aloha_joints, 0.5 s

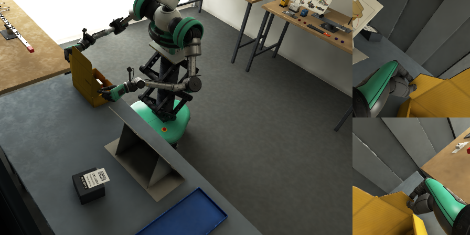R joints 28 40 -24 102 25 -26 102, 649 -171 954, 54 80 -25, 83 -56 -1, 0, tips 14 39 124, 17 51 125, 6 44 63, -10 41 57, -22 42 51. L joints 29 38 -24 102 20 -28 104, 654 165 953, 56 -78 -27, -81 -58 -1, 0, tips 15 -36 125, 17 -49 125, 6 -44 63, -10 -41 57, -22 -41 51. Torso joints 230. Base. Camera 1294 1306 2059, -54 -47 -70, -74 66 12
[0.503, 0.664, -0.427, 1.783, 0.342, -0.487, 1.812, 0.00, 0.015, -0.036, 0.125, 0.017, -0.049, 0.125, 0.006, -0.044, 0.063, -0.010, -0.041, 0.057, -0.022, -0.041, 0.051, 0.489, 0.691, -0.414, 1.785, 0.432, -0.458, 1.773, 0.00, 0.014, 0.039, 0.124, 0.017, 0.051, 0.125, 0.006, 0.044, 0.063, -0.010, 0.041, 0.057, -0.022, 0.042, 0.051, 0.230, 0.000, 0.000, 0.000]

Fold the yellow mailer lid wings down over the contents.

[0.261, 0.373, -0.319, 2.020, -0.179, -0.734, 1.960, 0.00, 0.019, -0.060, 0.115, 0.021, -0.030, 0.117, 0.006, -0.045, 0.062, -0.010, -0.043, 0.056, -0.021, -0.041, 0.051, 0.251, 0.383, -0.297, 2.027, -0.148, -0.727, 1.961, 0.00, 0.019, 0.058, 0.116, 0.020, 0.031, 0.116, 0.006, 0.045, 0.063, -0.010, 0.043, 0.055, -0.021, 0.042, 0.051, 0.228, 0.000, 0.000, 0.000]
